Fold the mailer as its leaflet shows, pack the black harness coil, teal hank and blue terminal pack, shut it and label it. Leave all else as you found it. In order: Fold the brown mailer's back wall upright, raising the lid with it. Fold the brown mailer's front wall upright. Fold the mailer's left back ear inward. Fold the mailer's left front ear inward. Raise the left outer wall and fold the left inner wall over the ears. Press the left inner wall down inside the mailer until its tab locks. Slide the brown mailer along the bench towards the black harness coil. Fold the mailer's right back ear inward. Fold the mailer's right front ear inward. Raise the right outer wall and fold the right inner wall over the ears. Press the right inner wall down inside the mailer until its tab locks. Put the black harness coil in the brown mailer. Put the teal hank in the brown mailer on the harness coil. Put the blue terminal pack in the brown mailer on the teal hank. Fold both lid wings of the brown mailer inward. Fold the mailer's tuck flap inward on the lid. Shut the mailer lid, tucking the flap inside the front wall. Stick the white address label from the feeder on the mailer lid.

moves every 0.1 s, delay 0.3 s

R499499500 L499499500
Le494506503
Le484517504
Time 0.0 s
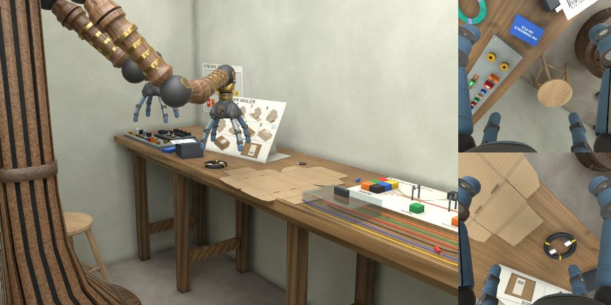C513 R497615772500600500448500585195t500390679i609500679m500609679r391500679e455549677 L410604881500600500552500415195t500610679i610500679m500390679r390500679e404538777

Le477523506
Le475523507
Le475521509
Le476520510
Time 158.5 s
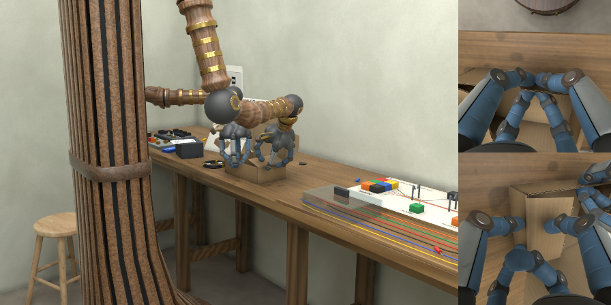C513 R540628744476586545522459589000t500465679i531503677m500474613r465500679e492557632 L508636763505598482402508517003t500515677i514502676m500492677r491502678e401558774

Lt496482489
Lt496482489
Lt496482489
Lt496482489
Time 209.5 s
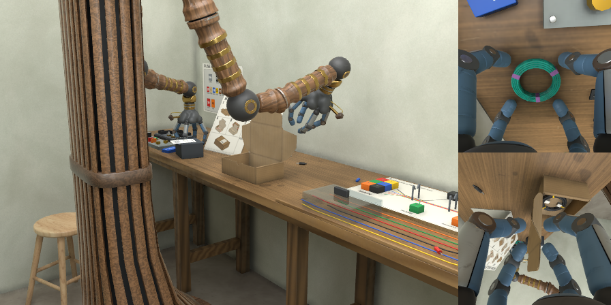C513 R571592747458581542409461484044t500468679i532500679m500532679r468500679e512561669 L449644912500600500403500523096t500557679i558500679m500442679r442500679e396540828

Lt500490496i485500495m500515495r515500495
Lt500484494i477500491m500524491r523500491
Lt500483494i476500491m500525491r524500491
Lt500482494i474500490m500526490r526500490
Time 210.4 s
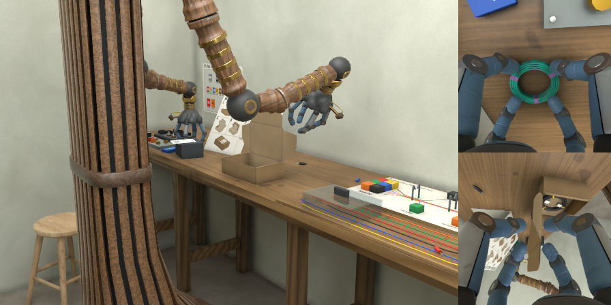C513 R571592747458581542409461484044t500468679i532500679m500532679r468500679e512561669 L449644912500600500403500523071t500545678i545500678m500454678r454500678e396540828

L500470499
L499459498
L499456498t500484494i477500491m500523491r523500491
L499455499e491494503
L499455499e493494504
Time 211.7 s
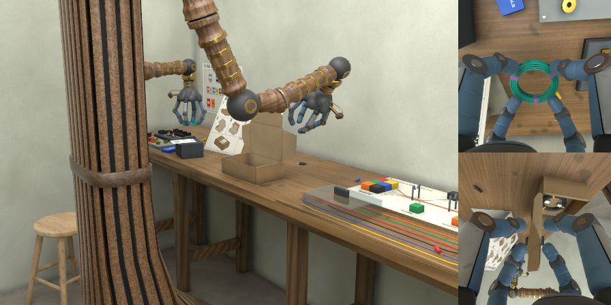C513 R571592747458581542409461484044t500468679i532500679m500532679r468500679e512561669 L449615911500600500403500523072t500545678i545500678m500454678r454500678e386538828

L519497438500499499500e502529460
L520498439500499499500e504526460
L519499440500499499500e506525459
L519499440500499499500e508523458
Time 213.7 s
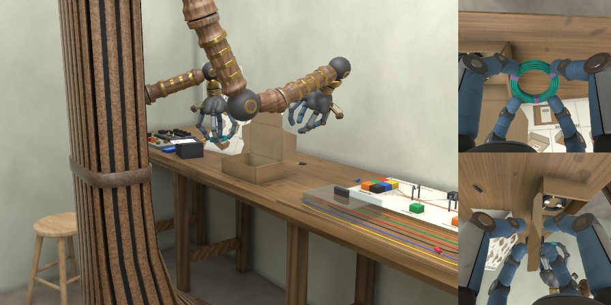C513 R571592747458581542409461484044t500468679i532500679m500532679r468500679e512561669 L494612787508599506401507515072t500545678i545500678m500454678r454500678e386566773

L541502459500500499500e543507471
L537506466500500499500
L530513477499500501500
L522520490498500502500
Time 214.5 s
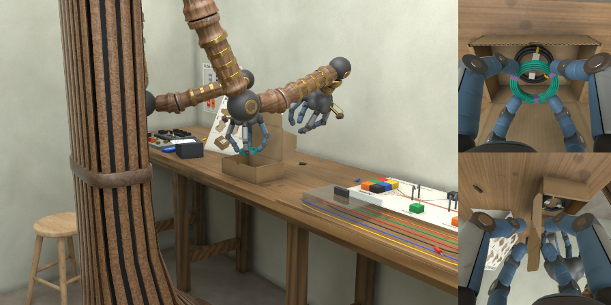C513 R571592747458581542409461484044t500468679i532500679m500532679r468500679e512561669 L522624764505600504401504515072t500545678i545500678m500454678r454500678e415570754

L501520502
L500519501500500500500
L500519501
L500515501500500500500
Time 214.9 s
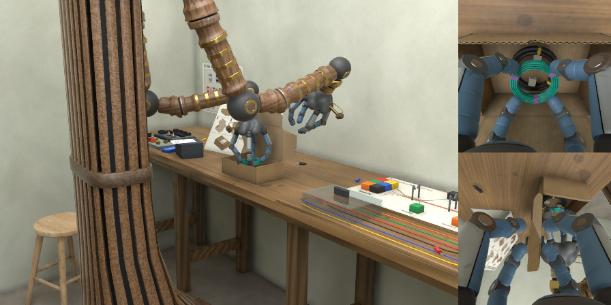C513 R571592747458581542409461484044t500468679i532500679m500532679r468500679e512561669 L523633766504600502401503515072t500545678i545500678m500454678r454500678e417570753

hold
L499500500
hold
hold
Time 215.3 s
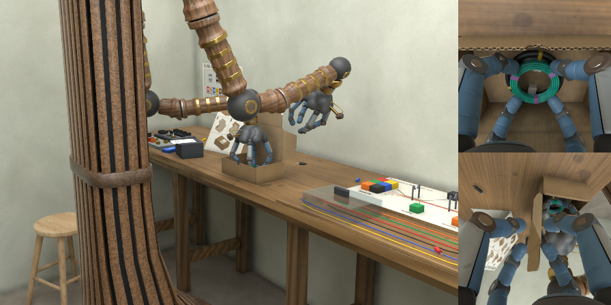C513 R571592747458581542409461484044t500468679i532500679m500532679r468500679e512561669 L524639766503600502401502515072t500545678i545500678m500454678r454500678e418570753

hold
hold
L498500501
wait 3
Lt500492497i488500496m500512496r512500496
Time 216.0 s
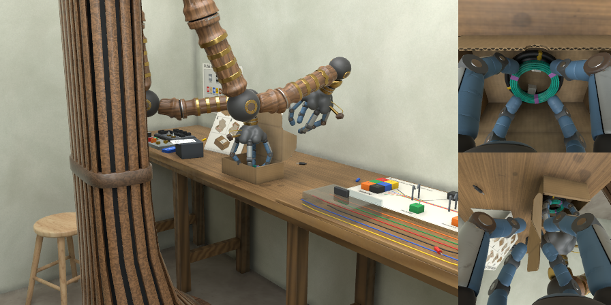C513 R571592747458581542409461484044t500468679i532500679m500532679r468500679e512561669 L524639766503600502401503515072t500545678i545500678m500454678r454500678e417570753

Lt500499500i499500500m500501500r501500500
Lt500501500i501500500m500499500r499500500
Lt500501500i501500500m500499500r499500500
Lt500502500i502500500m500498500r498500500
Lt500502500i502500500m500498500r498500500
Lt500505500i505500500m500495500r496500500
Lr496500500
hold
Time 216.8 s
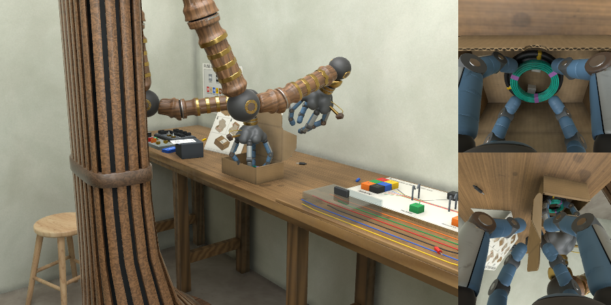C513 R571592747458581542409461484044t500468679i532500679m500532679r468500679e512561669 L524639766503600502401503515078t500549678i549500679m500451678r451500678e417570753

Li502500500
Lt500501500r499500500
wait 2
L498485500
L497470499501500499500
L495463496501500498500
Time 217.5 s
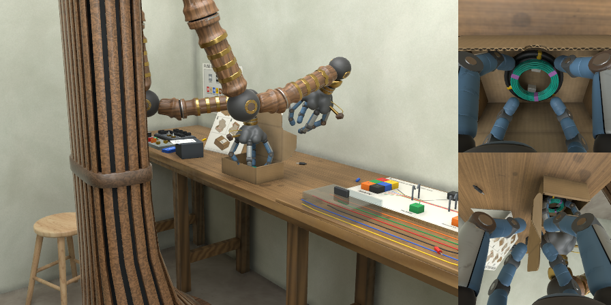C513 R571592747458581542409461484044t500468679i532500679m500532679r468500679e512561669 L524639766503600502401503515087t500554678i553500679m500447679r447500678e417570753

L491461494501500498500
L484460496502500498500
L477463501503500498500
L470476516501499498500e475499517
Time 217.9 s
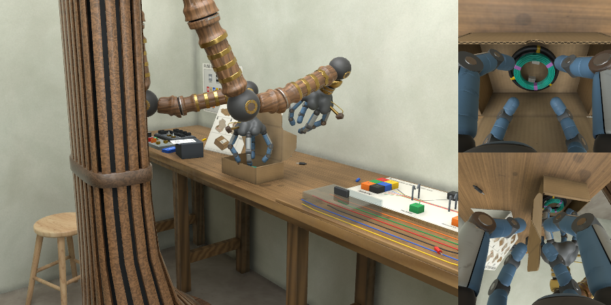C513 R571592747458580542409461484044t500468679i532500679m500532679r468500679e512561669 L522626765505600503401505514087t500554678i554500679m500447679r447500678e415570755

L464490532500498500500e470498521
L461497541499499501500
L461498544499499501500
L461498544499498501500
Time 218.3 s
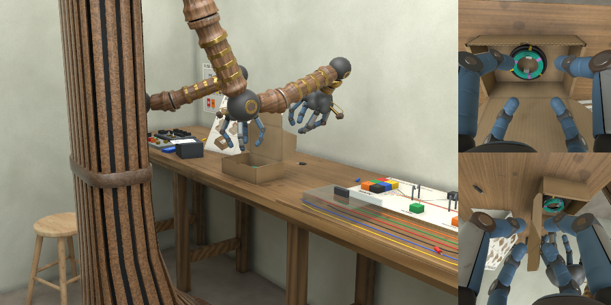C513 R571592747458580542409461484044t500468679i532500679m500532679r468500679e512561669 L509613772508599506401507513087t500554678i554500679m500447679r447500678e403570763

L461498543499498502500e473494512
L461499542499498502500e474494511
L461499542500498501500e475494508
L462499543500498501500e478494506
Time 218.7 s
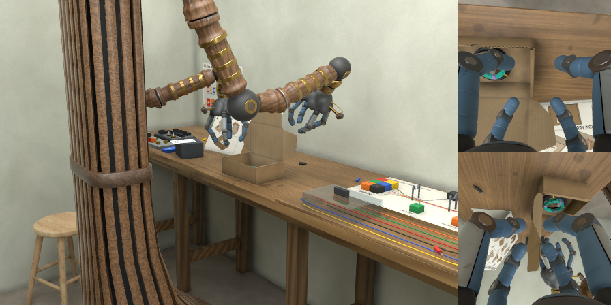C513 R571592747458581542409461484044t500468679i532500679m500532679r468500679e512561669 L495613790507600505401507511087t500554678i554500679m500447679r447500678e389567770

L463499543499498501500e482494504
L463499543499498501500e486495503
L464500544500498501500e489496503
L466500544500498501500e494498504
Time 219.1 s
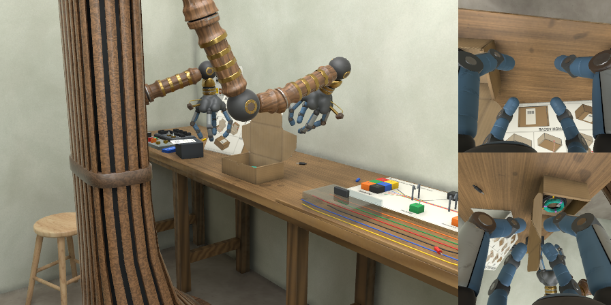C513 R571592747458581542409461484044t500468679i532500679m500532679r468500679e512561669 L478612809505600503400505508087t500554678i554500679m500447679r447500678e377564773

L466501545500497502500e498498505
L467502546e501499507
L468502546500498501500e503499509
L467502546500497501500e503498512
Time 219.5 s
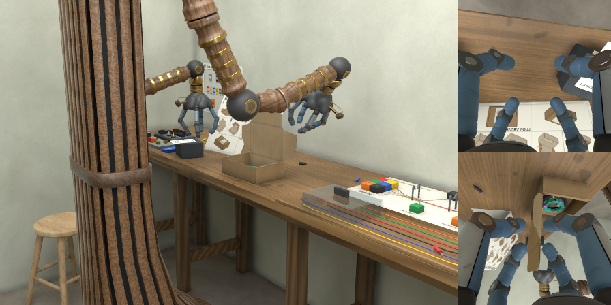C513 R571592747458581542409461484044t500468679i532500679m500532679r468500679e512561669 L461613833503600502400503504087t500554678i554500679m500447679r447500678e373563774

L467502546500497501500e501496517
L468502546500498501500
L468502546501498502500
L470504543
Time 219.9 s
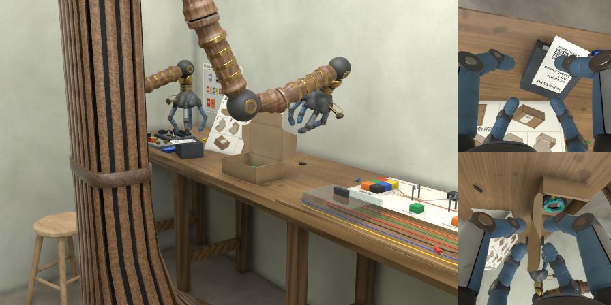C513 R571592747458581542409461484044t500468679i532500679m500532679r468500679e512561669 L449614851502600500400502501087t500554678i554500679m500447679r447500678e374562780

L471507540501499501500
L474510535501499500500
L477511529
L486507516
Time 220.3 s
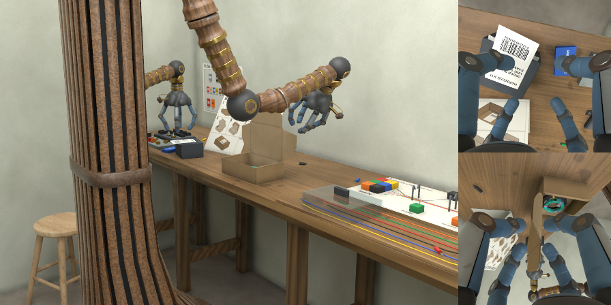C513 R571592747458581542409461484044t500468679i532500679m500532679r468500679e512561669 L435616872500600499400500499087t500554678i554500679m500447679r447500678e371556792

L496502504
hold
hold
L500499499
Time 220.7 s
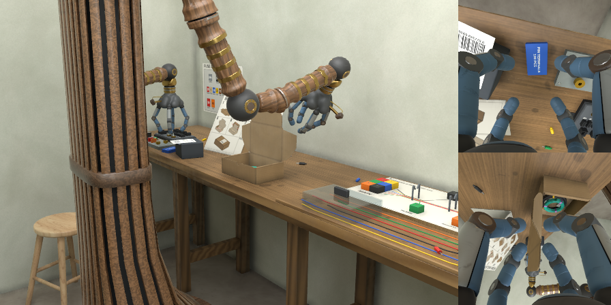C513 R571592747458581542409461484044t500468679i532500679m500532679r468500679e512561669 L427620883501600499400501498087t500554678i554500679m500447679r447500678e368553797

hold
L499500499500502500500t500506500i506500500m500493500r493500500
L498501498500506500500t500509500i509500500m500491500r491500500e500499501
L497502498500509500500t500507500
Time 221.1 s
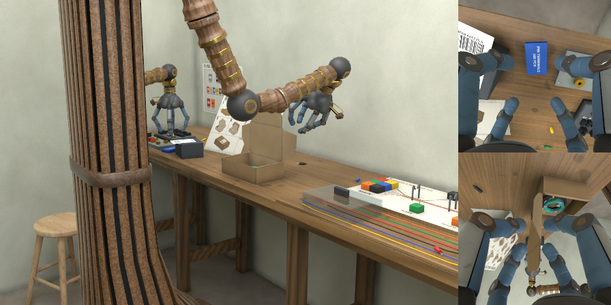C513 R571592747458581542409461484044t500468679i532500679m500532679r468500679e512561669 L427620883500600500400500498087t500554678i554500679m500447679r447500678e368553796

L498503498500509500500
L498505498501508500500
L498508498501507500500
L498513499500505500500
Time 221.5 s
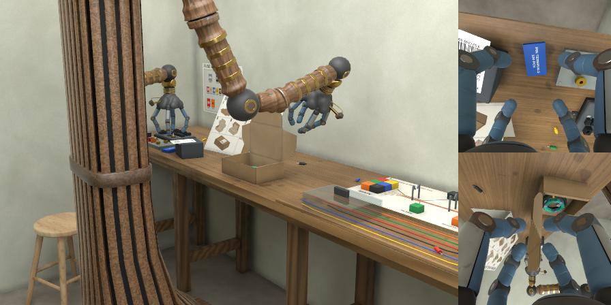C513 R571592747458581542409461484044t500468679i532500679m500532679r468500679e512561669 L427621883500600500400500508103t500562679i561500679m500439679r439500678e367553797

L498519499
L500522499
L500522498
L500519498
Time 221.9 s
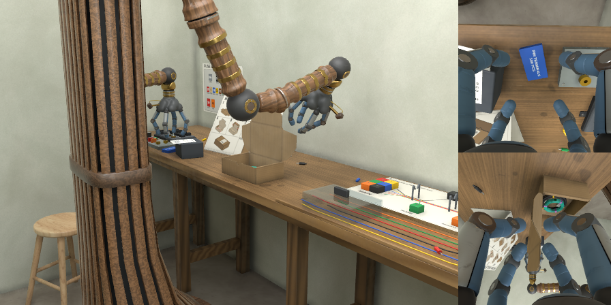C513 R571592747458581542409461484044t500468679i532500679m500532679r468500679e512561669 L426627883500600500402500517104t500562678i562500679m500438679r438500678e367552797

L500517499e507504499
L500514499
L500512498
L499511498
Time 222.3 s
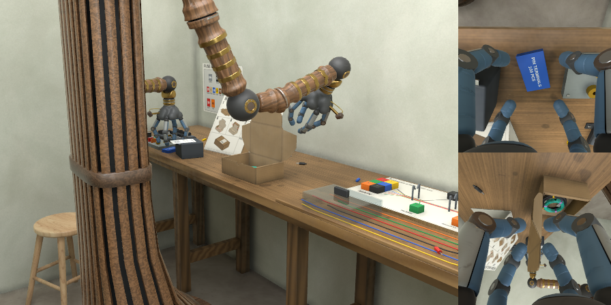C513 R571592747458581542409461484044t500468679i532500679m500532679r468500679e512561669 L426636883500600499402500517104t500562678i562500679m500438679r438500678e369554796

L499512499
L499508499
L500503499
hold
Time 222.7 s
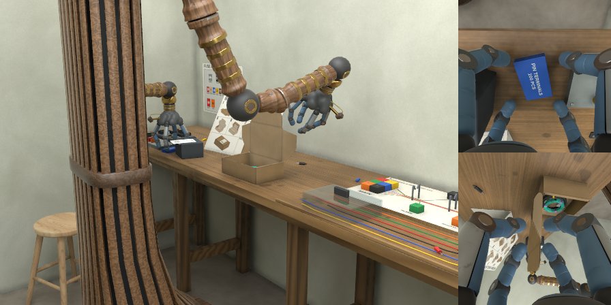C513 R571592747458581542409461484044t500468679i532500679m500532679r468500679e512561669 L426643883500600500401500517104t500562678i562500679m500438679r438500678e370554796

hold
hold
hold
hold
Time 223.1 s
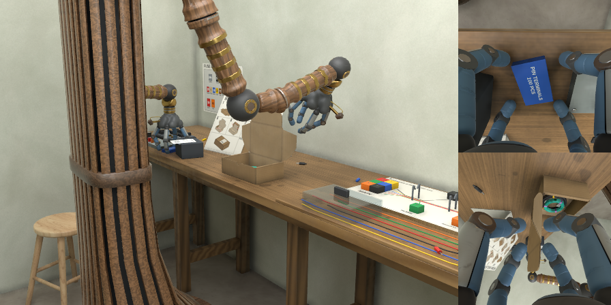C513 R571592747458581542409461484044t500468679i532500679m500532679r468500679e512561669 L426645883500600500401500517104t500562678i562500679m500438679r438500678e371555796

L500498497
hold
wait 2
Lt500495500i495500500m500505500r505500500
L500499499500498500500t500489500i489500500m500511500r511500500
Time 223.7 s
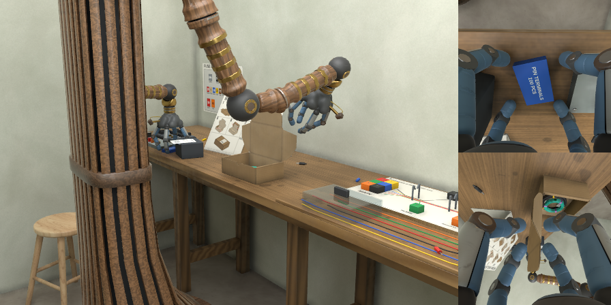C513 R571592747458581542409461484044t500468679i532500679m500532679r468500679e512561669 L426644882500600500401500517104t500562678i562500679m500438679r438500678e370555796

L500499499500497500500t500489500i488500500m500511500r511500500
L500499499500496500500t500489500i488500500m500512500r511500500
L499498499500496500500t500497500i499500500m500503500r501500500
L499499498500496500500t500497498i491500497m500506498r509500497
L500499498501497500500t500487496i477500493m500520494r523500493
L500499499501498500500t500478492i467500487m500531488r533500488
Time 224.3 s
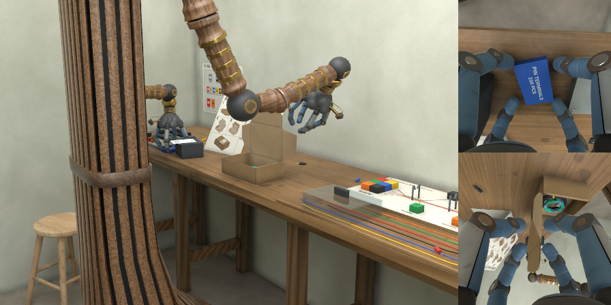C513 R571592747458581542409461484044t500468679i532500679m500532679r468500679e512561669 L426644882500600500401500512077t500548679i552500679m500452679r447500679e371555795

L500499499500498500500t500479492i470501488m500528488r530499488
Li474506490m496523490r525496490
Lt500483493i480512492m494515494r519494493
Lt500485494i487515495m497505499r509502497
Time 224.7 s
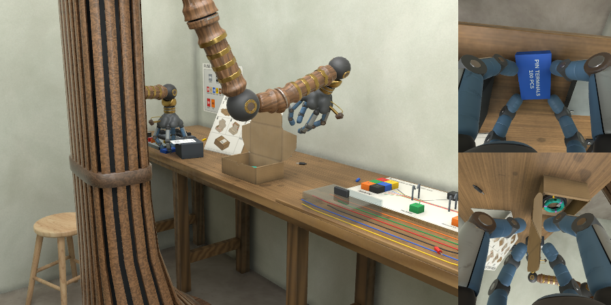C513 R571592747458581542409461484044t500468679i532500679m500532679r468500679e512561669 L426644882500600500400500507057t500542677i539493675m503465674r461504675e372556795

Lt500486495i490517496m498502500r507503498
Lt500487495i492518497m498500500r505504498
Lt500488495i493518497m497499500r504504498
Lt500488495i494518497m497497501r502503499
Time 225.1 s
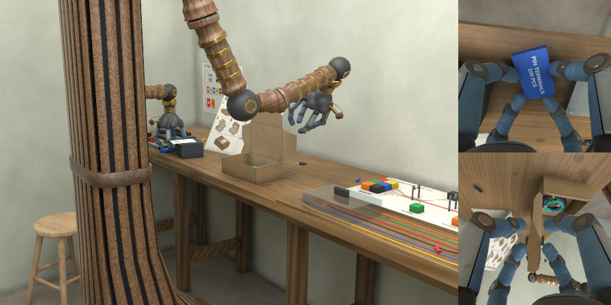C513 R571592747458581542409461484044t500468679i532500679m500532679r468500679e512561669 L426644882500600500400500507055t500544677i536492675m501469674r465498674e372555795

Li493517497m498497501
Lt500484494i491516496m499499500
L499498499t500481493i487516495m500503499r504503499
L500494499i486516494m500504499
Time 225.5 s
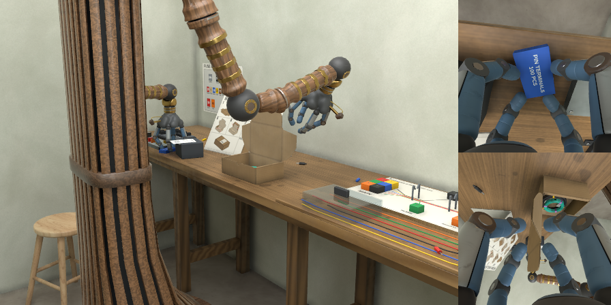C513 R571592747458581542409461484044t500468679i532500679m500532679r468500679e512561669 L426644882500600500400500507060t500546677i539497676m500466675r466499674e372555795

L500489498t500482493
L499487498t500483494r503503499
L499487499i486515494m500502499r502504499
L500488499e501500501
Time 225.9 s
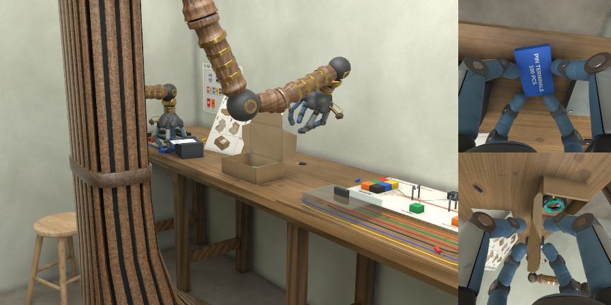C513 R571592747458581542409461484044t500468679i532500679m500532679r468500679e512561669 L426643882500600500400500507060t500545678i540497676m500466675r466499674e371555795

L500489499t500483494i487514495m500501500r500504500
L500493498
Lt500484494m500499500r500504500
hold
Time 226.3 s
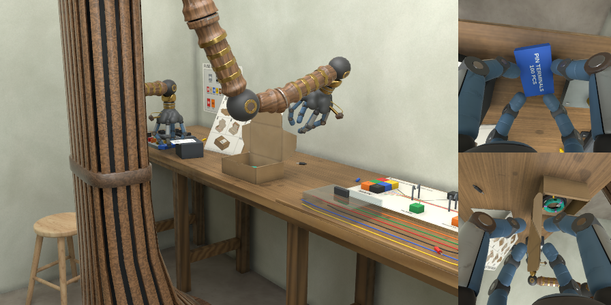C513 R571592747458581542409461484044t500468679i532500679m500532679r468500679e512561669 L426637882500600500400500507060t500546678i540497676m500466675r466500674e370555794

Li488514495
L500496499t500483493i487514494m500501500
L500483499t501482493i487512494m499509496r500501500
L500469499i486513494
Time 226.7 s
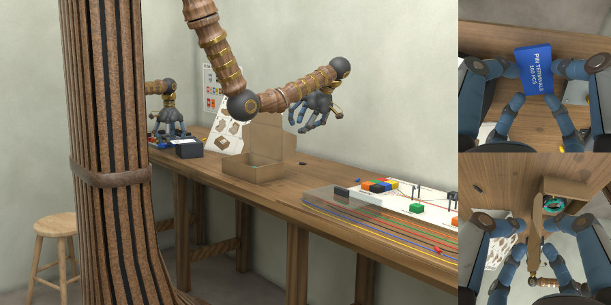C513 R571592747458581542409461484044t500468679i532500679m500532679r468500679e512561669 L426637882500600500400500507061t500546678i540497676m501465675r465502675e370555794

L499463499t501483493i486514494m499503498
L499463498i487515494m499500500r507496497e496495506
L501466496500501500500
L505469493500503500500
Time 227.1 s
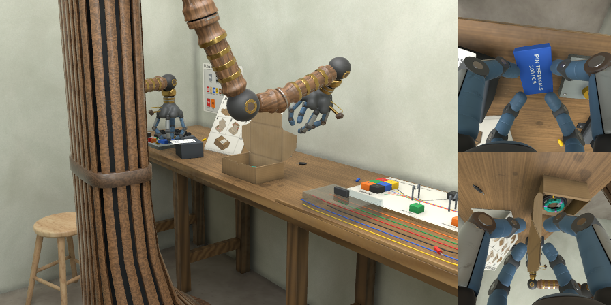C513 R571592747458581542409461484044t500468679i532500679m500532679r468500679e512561669 L426628882500600500400500507057t500545678i540497676m501469673r465503675e368554795

L512477482500508500500r502501499
L520486470500512500500r501503500
L527493460501516500500e501507486
L531496455501519500500m499500501r501504500e501507485
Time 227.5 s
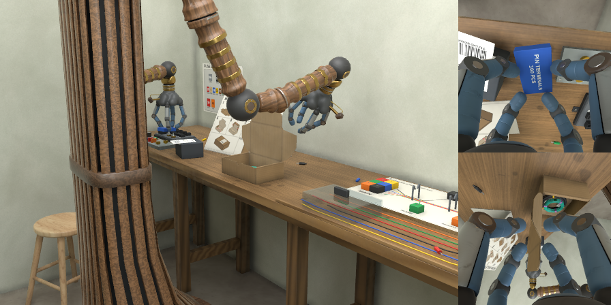C513 R571592747458581542409461484044t500468679i532500679m500532679r468500679e512561669 L429613879500600501401500513057t500545677i541497676m501468673r469498673e365553795

L532498453501520500500
L531499453501520500500i486514495m499499501r501504499
L531499454500520500500
L532498454500520500500t501485494i486513494m499498500
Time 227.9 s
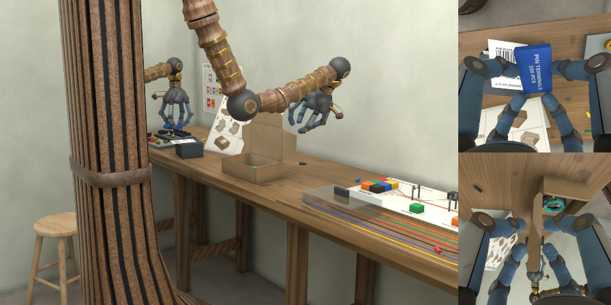C513 R571592747458581542409461484044t500468679i532500679m500532679r468500679e512561669 L440611862501600503407500536057t500545677i541497676m501468674r468500674e364555788

L532498454500520500500
L532498454501520500500t501484494r502503499
L532498453501520499500t501482493i484513494m500501500r503503499
L532498453500520499500i483512494m500509497r503502499
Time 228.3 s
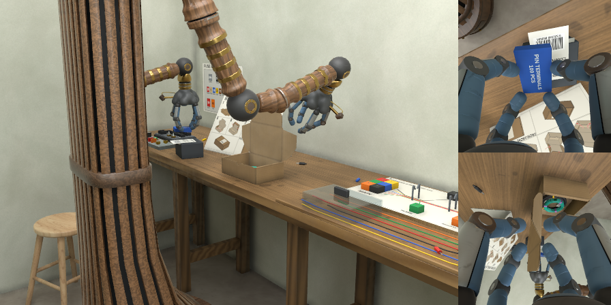C513 R571592747458581542409461484044t500468679i532500679m500532679r468500679e512561669 L454611842502600505422498563058t500544677i542497677m500467674r467501674e363555788

L532498453500520500500t501483493i484513493m499503499r504503498
L532499454501519500500t501484494m499501500
L532499454501519499500t501485494i485513494m499500500r503503499
L531498455501518499500
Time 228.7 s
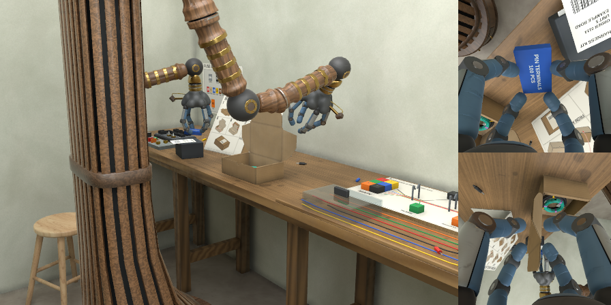C513 R571592747458581542409461484044t500468679i532500679m500532679r468500679e512561669 L468610821503600506445497584057t500544677i542497677m500468674r467502674e367555791

L531498457501517500500
L532499458500516500500i486512494m500499500r502504499e532509501
L533501460500514499500e534510497
L533501461501512499500e535512490
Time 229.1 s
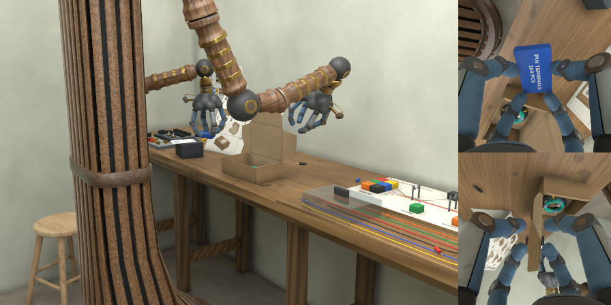C513 R571592747458581542409461484044t500468679i532500679m500532679r468500679e512561669 L484610799505600507474495597057t500544677i541497677m499468674r467502674e377558793

L532501462501510499500i486511494m501506497r502502499e536513484
L533501463501509499500e537513479
L533502464501509499500i485513494m499500500r504503498e537512473
L532502465500509499500e535511468
